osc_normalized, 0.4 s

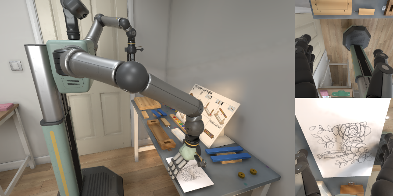R 564 -469 20, 0 1 -100, -100 -8 0, 126, tips 0 -87 138, 23 85 140, 0 85 140, -23 85 140. L 398 277 394, 0 0 -100, 0 -100 0, 126, tips 0 76 145, 23 -74 147, 0 -74 147, -23 -74 147. Base. Camera 264 -943 575, 20 91 -36, 98 -21 1

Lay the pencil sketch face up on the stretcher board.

[0.000, 0.006, -0.023, 0.000, 0.000, 0.000, -1.00, 0.000, 0.034, 0.020, 0.000, -0.007, 0.003, 0.000, -0.007, 0.003, 0.000, -0.007, 0.003, 0.000, 0.000, 0.000, 0.000, 0.000, 0.000, -1.00, 0.000, 0.000, 0.000, 0.000, 0.000, 0.000, 0.000, 0.000, 0.000, 0.000, 0.000, 0.000, 0.000, 0.000, 0.000]
